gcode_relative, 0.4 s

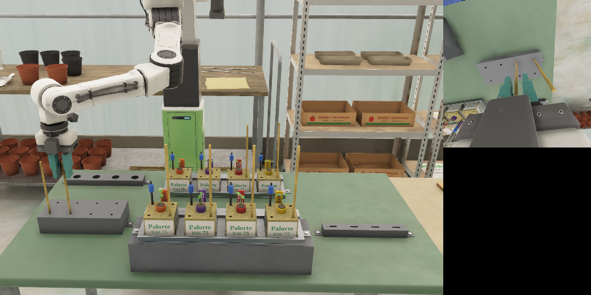R 876 -214 191, 0 0 -100, 1 -100 0, 24. Base. Camera 1903 263 738, -91 -3 -41, -4 100 0

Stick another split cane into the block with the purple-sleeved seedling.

G91 G1 X0.0 Y0.0 Z0.0 A0.0 B0.0 C0.0 S0.0
